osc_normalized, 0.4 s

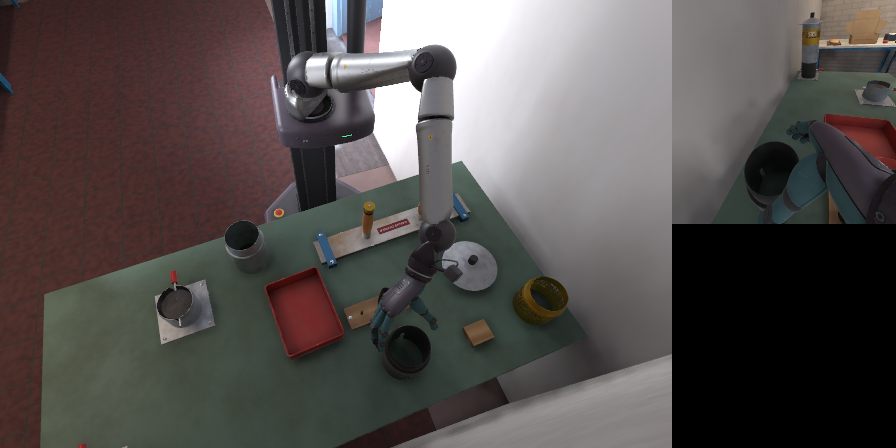R 733 111 142, 63 10 -77, 17 -99 0, 96, tips 15 -18 120, 21 112 121, 4 112 122, -12 113 118, -28 110 98. Base. Camera 926 -69 987, -51 8 -86, 18 98 -2

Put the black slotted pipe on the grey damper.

[0.083, 0.014, -0.093, 0.000, 0.000, 0.000, -1.00, 0.000, 0.000, 0.000, 0.000, 0.000, 0.000, 0.000, 0.000, 0.000, 0.000, 0.000, 0.000, 0.000, 0.000, 0.000, 0.000, 0.000, 0.000]
